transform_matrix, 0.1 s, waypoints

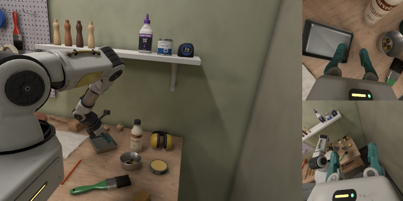R 361 -57 647, 29 89 -34, 93 -34 -12, 72. L 69 657 84, 43 37 -82, 66 -75 0, 36. Camera 338 -107 552, -8 95 -31, 99 11 8
right matrix: 0.226 0.931 0.286 0.361 0.285 -0.344 0.895 -0.057 0.932 -0.120 -0.343 0.647; gripper: 0.072
left matrix: 0.618 0.660 0.428 0.069 0.543 -0.752 0.375 0.657 0.569 0.001 -0.822 0.084; gripper: 0.036

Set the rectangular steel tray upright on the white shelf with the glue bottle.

right matrix: 0.225 0.931 0.287 0.360 0.284 -0.344 0.895 -0.057 0.932 -0.120 -0.342 0.647
left matrix: 0.614 0.667 0.422 0.069 0.552 -0.745 0.373 0.657 0.563 0.004 -0.826 0.084
